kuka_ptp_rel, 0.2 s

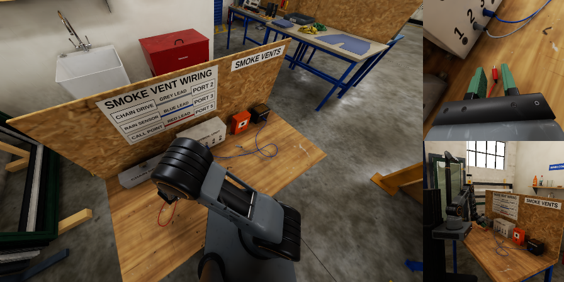R joints -75 46 120 105 -56 159, 300 304 66, 76 -28 -59, -31 -95 4, 30. Torso joints 537. Base. Head 6 54. Camera 12 174 755, 58 6 -81, 10 -99 0

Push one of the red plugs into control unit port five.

PTP_REL {A1 0.75, A2 2.25, A3 -1.02, A4 -1.42, A5 0.44, A6 1.35}
GRIP(22.5)
